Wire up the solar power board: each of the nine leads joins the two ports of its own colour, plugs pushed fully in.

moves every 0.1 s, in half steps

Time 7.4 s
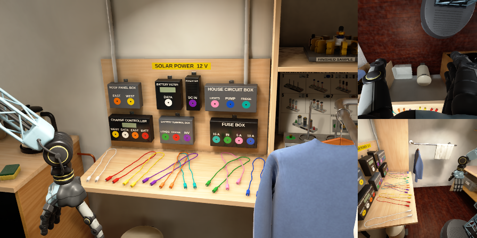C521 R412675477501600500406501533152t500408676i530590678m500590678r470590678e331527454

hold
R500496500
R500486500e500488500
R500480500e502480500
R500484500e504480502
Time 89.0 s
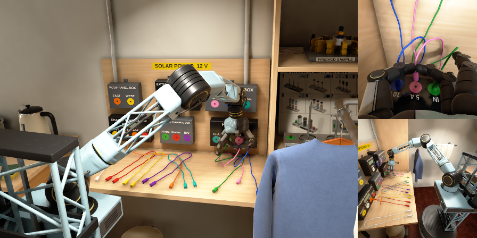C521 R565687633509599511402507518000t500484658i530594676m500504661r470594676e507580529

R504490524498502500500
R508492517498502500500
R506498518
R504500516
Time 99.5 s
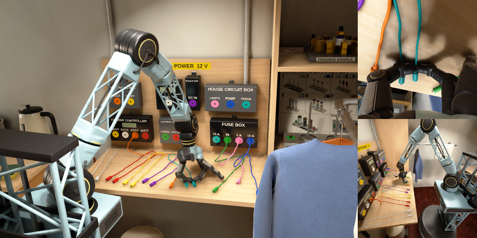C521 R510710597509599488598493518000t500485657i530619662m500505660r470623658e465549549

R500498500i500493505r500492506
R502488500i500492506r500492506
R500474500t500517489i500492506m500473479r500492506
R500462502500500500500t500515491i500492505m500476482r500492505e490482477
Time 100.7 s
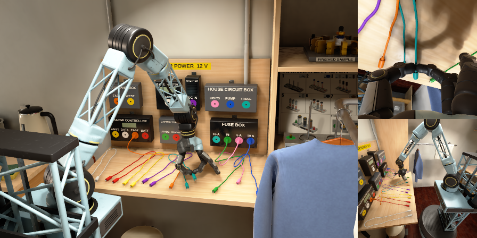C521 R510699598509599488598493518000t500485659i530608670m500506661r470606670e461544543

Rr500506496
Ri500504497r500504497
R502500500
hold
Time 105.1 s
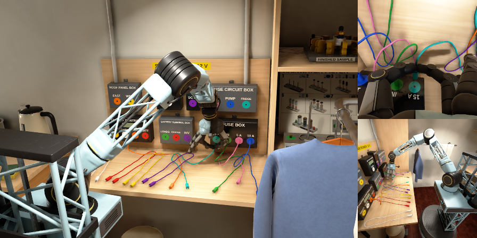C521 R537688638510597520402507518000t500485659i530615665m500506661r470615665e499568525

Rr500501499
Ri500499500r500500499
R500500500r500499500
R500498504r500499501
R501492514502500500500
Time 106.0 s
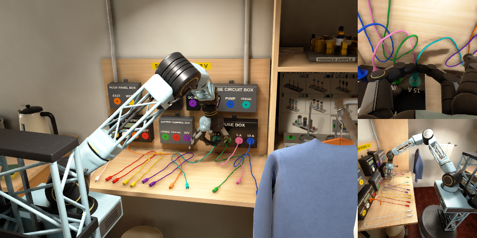C521 R537686643510597520402507518000t500485659i530614665m500506661r470614665e499569528

R504500516
R504500516e507510507
R501500514e505510506
R501498508e502504502
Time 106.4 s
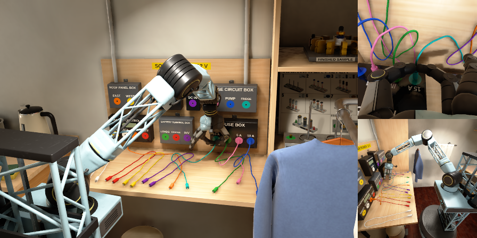C521 R538686645510597520402507518000t500485659i530614665m500506661r470614665e500571530

R500498504502500498500
Ri500501500r500501499
Ri500502499
R500500504r500502499
Ri500501499r500502499
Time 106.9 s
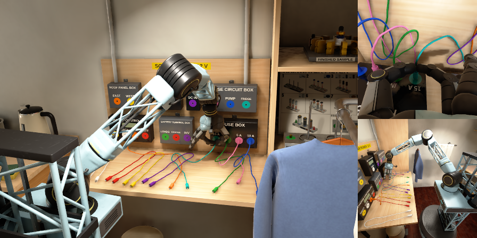C521 R538685645511597521402507519000t500485659i530616664m500506661r470616664e500571530

Ri500501499r500501499
Rr500503497
Ri500501499
R499500510500498500500
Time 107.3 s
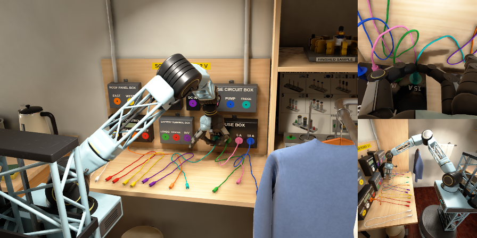C521 R538685645511597521402507519000t500485659i530616663m500506661r470614666e500571530

R498500516500494500500
R498500520
R500500520r500506495
R502500522
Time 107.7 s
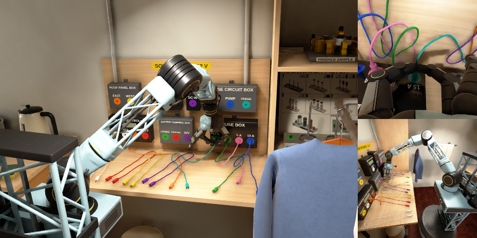C521 R538685647511597521402507517000t500485659i530617663m500506661r470615665e500572531

R502500518m500493496
hold
R501498514500498500500t500506497i500499501m500491495r500503497
hold
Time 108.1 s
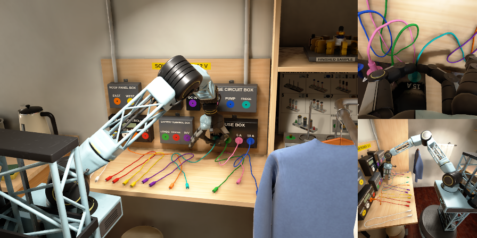C521 R538686648510597521402507516000t500484659i530617663m500507661r470616664e500573532

Rt500508496i500498502m500489494r500503498
hold
Rt500509495i500497502m500487493r500504497
hold
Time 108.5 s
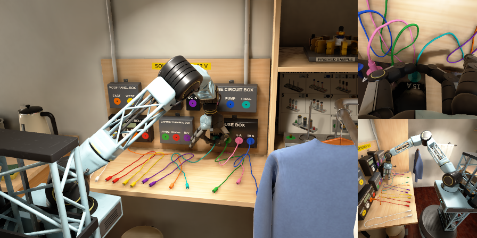C521 R538686648510597521402507516000t500484659i530615665m500507661r470617664e501573532

hold
R501498506t500504496i500503498m500495495r500503498
R500498504t500498498i500509493m500506498r500505495
R498498500t500494499i500511492m500512499
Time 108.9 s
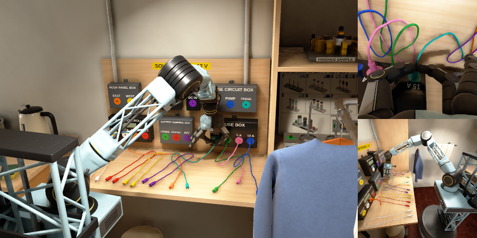C521 R538686648510597521402507516002t500483658i530618662m500509659r470619662e501573532

R498494498t500494500i500509493m500513500r500505496
R497486490500500500500t500494500m500509501
R496480480t500495499
R493470469t500498499r500505496
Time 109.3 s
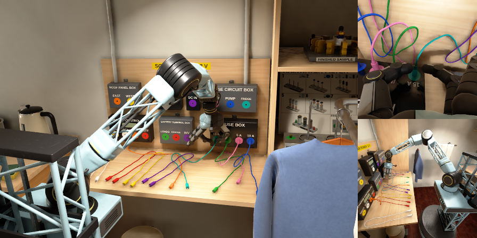C521 R537683646510597521402507516019t500477658i530625657m500520660r470622660e500571530

R486460457500504500500t500501500
R476450438500516502500m500499500
R466450427502534502500e444428447
R461460432502552502500
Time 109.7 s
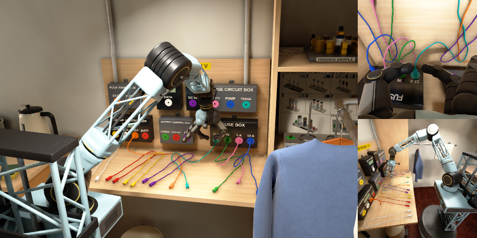C521 R532673634513597521405506532018t500478658i530625657m500519660r470625657e492560521

R460474446502566504500
R462486462502572504500
R463492468502572502500
R465498469502572502500
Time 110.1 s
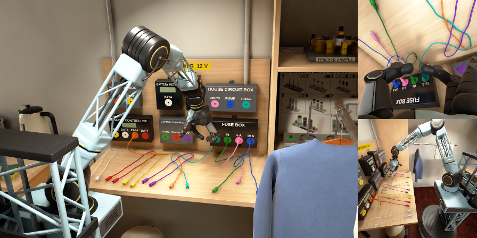C521 R525671625520597515431503573017t500479658i530625657m500519660r470625657e475546522

R465500473502572500500
R467502475500572500500e447476532
R466504477500572500500
R468506479502572500500
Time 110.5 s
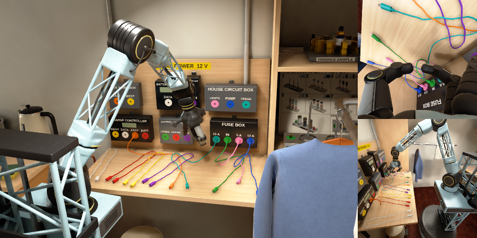C521 R518671620525597505476501597017t500479658i530625657m500519660r470625657e464540528

R466506481502572500500
R464508482502572498500
R468510481500572498500
R468512481500572498500e483502528
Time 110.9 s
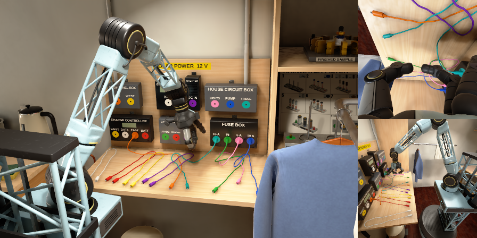C521 R511673616526596493526500597017t500479658i530625657m500519660r470625657e456538535

R468512481500572498500e490504525
R468514481500572498500
R468514481502572498500
R468518479500572496500
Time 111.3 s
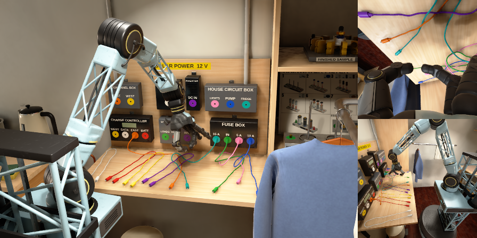C521 R505676612521596483569498572017t500479658i530625657m500519660r470625657e454539540

R468518477500572496500
R466520477500572498500
R465522475500572498500
R465526473498570498500e506508516
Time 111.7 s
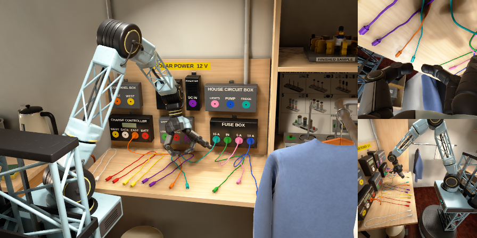C521 R498680607512596474596496529017t500479658i530625657m500519660r470625657e452540544

R465532469498570496500e507508513
R462540462498572496500
R461548456498568496500
R465554451496554498500
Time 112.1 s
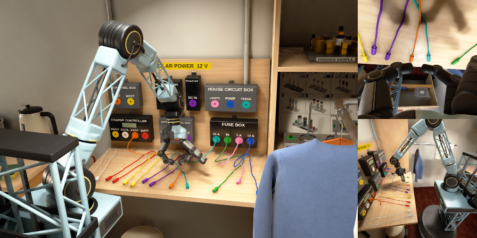C521 R490689599501595469598494482017t500479658i530625657m500519660r470625657e453541547

R471554451496538498500
R482542462
R490526477500506500500
R495512486
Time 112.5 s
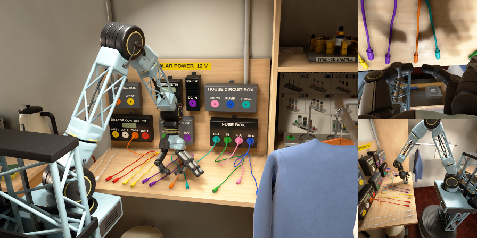C521 R486697593497595468595493470017t500479658i530625657m500519660r470625657e454542549

R499506494
R500502498
hold
hold
hold
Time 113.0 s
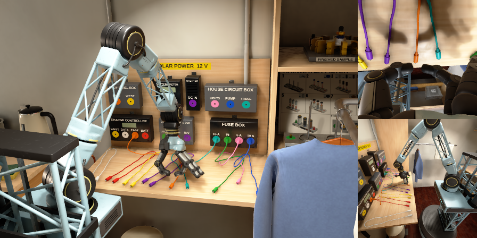C521 R486697592497595468595493470017t500479658i530625657m500519660r470625657e454543549

hold
R500508502506500497500
R500518504512498497500
R503532506518498494500
R505540510523496494500
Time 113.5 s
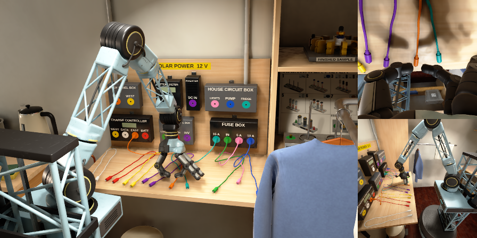C521 R487700593499597475595493470017t500479658i530625657m500519660r470625657e454542548

R503542510519498494500
R501536506514498497500
R500530504
R500524502e513510507
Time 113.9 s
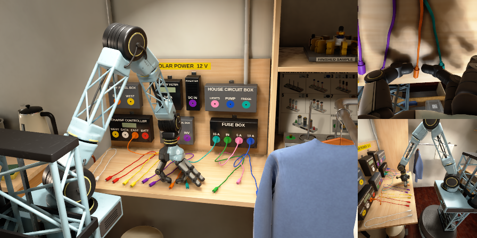C521 R487708595502599484596493471017t500479658i530625657m500519660r470625657e456544549

R500514500502500498500e508506501
Re504502498
Rt500502501m500497500
Rt500503501m500495500
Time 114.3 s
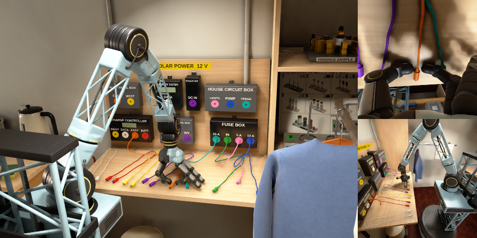C521 R487709595503599485596493471016t500480657i530625657m500519660r470625657e457544549

hold
Rt500503501m500495500
Rt500503501m500495500
Rm500495500
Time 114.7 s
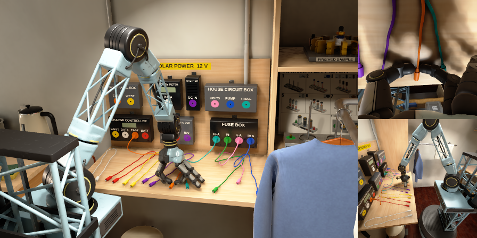C521 R487710595503599485596493471007t500483657i530625657m500513660r470625657e457544549

Rt500503501m500495500
Rt500503501m500495500
Rt500499501m500499500
Rt500506497i500498502m500488493r500497503
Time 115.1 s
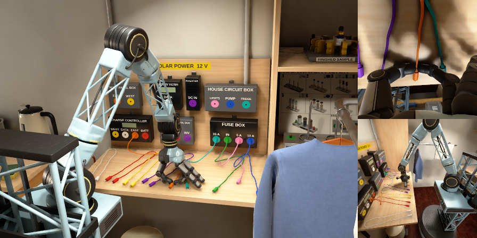C521 R487709595503599485596493471001t500485657i530625657m500510660r470625657e457544549

R502504498t500514492i500494505m500477484r500494505
Rt500519488i500491508m500470476r500493506
Rt500518489i500492507m500471478r500492506
Rt500516491i500492506m500475482r500492506
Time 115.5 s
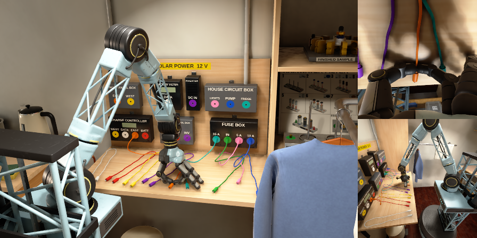C521 R487710595503599485595493471000t500487656i530618663m500507659r470618663e457544549

Rt500514492i500493505m500478485r500492506
Rt500512494i500495503m500481488r500492505
Rt500510495i500499501m500483490r500494504
R498504500t500508496i500501499m500487493r500497502
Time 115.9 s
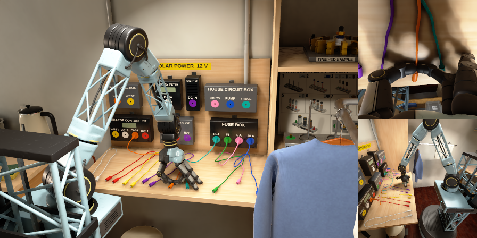C521 R488709595504599485595492471000t500486657i530612667m500507659r470608669e456544549

R500496500t500506497i500503498m500490495
R504484502t500504498i500503497m500493497r500502498
R512468501500498502500t500503499i500505496m500495498r500505496
R518456502500494502500t500504498i500506495m500494497r500506495
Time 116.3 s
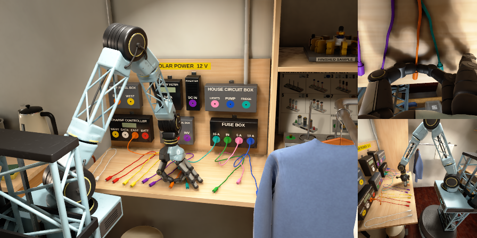C521 R488706595503599485596493472000t500485658i530613667m500507660r470609669e455543547

R535462505500480500500i500506495r500505497
R551474507500462496500t500505497i500504497m500493496r500501500
R567488509499446494500t500506497i500503498m500492495r500497502
R575496508499436494500i500502498m500491495r500496503
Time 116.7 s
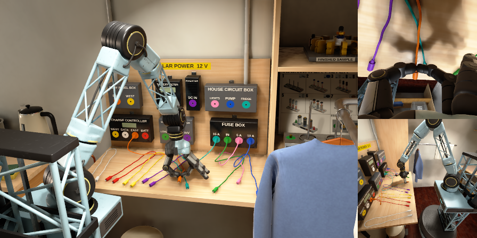C521 R498701596508599486599491494000t500485658i530616665m500507660r470613666e456542543

R575504510501434494500
R571510511501438494500t500507496m500490494
R557518508501454494500i500497502m500489494e536516494
R541528506502472496500t500508496i500495503m500488493
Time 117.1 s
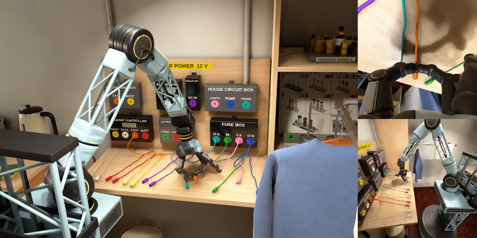C521 R512702598517598492593487535000t500486658i530616664m500507660r470610668e463544542

R524534502t500508495m500487492r500500499
R514534501t500509495
R508522501t500506496i500501499m500490494r500503498
Rt500500498i500508495m500500497r500509494
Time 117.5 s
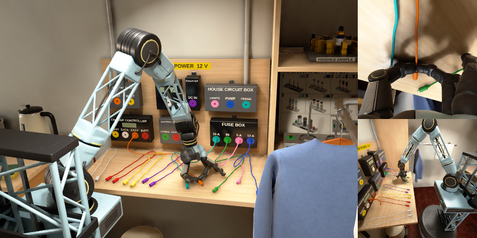C521 R516709598518598493591487539000t500486658i530611667m500507660r470610667e468548544

R500500500t500494500i500513491m500510500r500511492
Rt500492500i500511491m500513500r500511491
Rm500513501
Rt500496500i500504496m500506500
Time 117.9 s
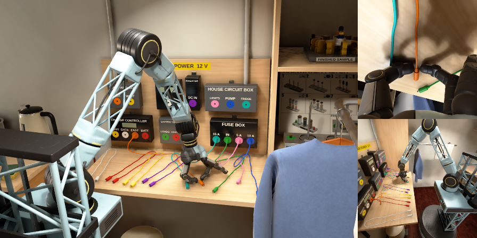C521 R516709598518598493591486539015t500480658i530620661m500518660r470623658e467548544

R498500502t500498500i500503497m500502500
Ri500503497
Ri500503497
Ri500503497
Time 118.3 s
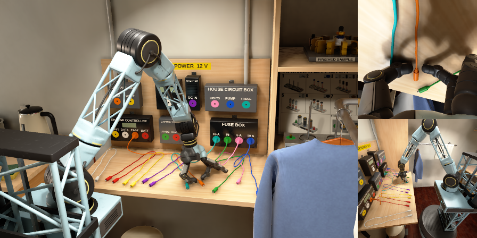C521 R516709599518598493591486539018t500478658i530619662m500520660r470624657e467548545

Ri500506495
hold
Ri500504497
R500496498i500503497
